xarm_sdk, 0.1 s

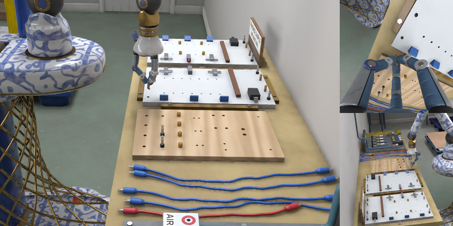R 380 -75 97, 0 -1 -100, 100 0 0, 3, tips 0 -8 146, 8 5 146, -9 5 147. Base. Camera 427 -1410 681, 2 88 -47, 100 -1 2
arm.set_servo_cartesian([380.4, -74.7, 96.8, -179.9, 0.4, 89.8])
arm.set_gripper_position(15)
arm.move_thumb(0.0, -8.1, 146.2)
arm.move_index(8.3, 4.9, 146.5)
arm.move_middle(-8.8, 4.8, 146.7)
base.move(0.0, 0.0, 0.0)

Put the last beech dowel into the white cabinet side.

arm.set_servo_cartesian([380.7, -22.5, 95.1, -179.9, 0.1, 89.8])
arm.set_gripper_position(0)
arm.move_thumb(0.0, 1.2, 141.6)
arm.move_index(-4.4, -1.3, 138.6)
arm.move_middle(3.6, -2.6, 139.1)
base.move(0.2, 0.0, 0.0)
